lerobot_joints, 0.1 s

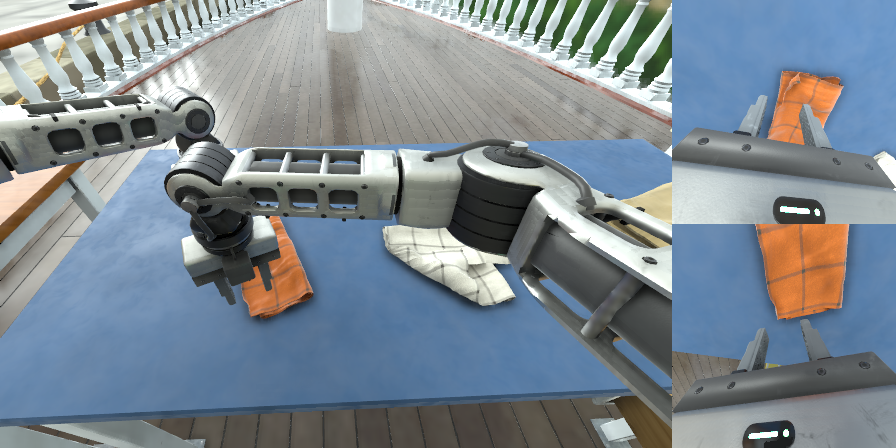R joints 80 -12 -90 76 -100 89 61, 361 148 884, 0 0 -100, 46 -89 0, 46. L joints 88 40 -99 80 88 -78 -112, 531 235 882, 5 1 -100, 46 -89 2, 46. Torso joints 396. Base. Head 2 45. Camera 121 3 1272, 71 3 -71, 4 -100 0
{"right_j1.pos": 79.8, "right_j2.pos": -12.1, "right_j3.pos": -90.4, "right_j4.pos": 76.2, "right_j5.pos": -100.3, "right_j6.pos": 89.2, "right_j7.pos": 60.8, "right_grip.pos": 42, "left_j1.pos": 88.4, "left_j2.pos": 40.5, "left_j3.pos": -98.9, "left_j4.pos": 80.2, "left_j5.pos": 88.2, "left_j6.pos": -77.8, "left_j7.pos": -112.2, "left_grip.pos": 42, "t1.pos": 396.2, "forward.pos": 0.0, "left.pos": 0.0, "turn_left.pos": 0.0, "pan.pos": 2.1, "tilt.pos": 45.1}

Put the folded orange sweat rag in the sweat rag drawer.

{"right_j1.pos": 79.2, "right_j2.pos": -13.2, "right_j3.pos": -91.1, "right_j4.pos": 73.2, "right_j5.pos": -100.6, "right_j6.pos": 88.6, "right_j7.pos": 59.0, "right_grip.pos": 42, "left_j1.pos": 87.3, "left_j2.pos": 38.9, "left_j3.pos": -98.8, "left_j4.pos": 76.9, "left_j5.pos": 88.4, "left_j6.pos": -77.5, "left_j7.pos": -113.4, "left_grip.pos": 42, "t1.pos": 396.1, "forward.pos": 0.0, "left.pos": 0.0, "turn_left.pos": 0.0, "pan.pos": 2.0, "tilt.pos": 45.1}
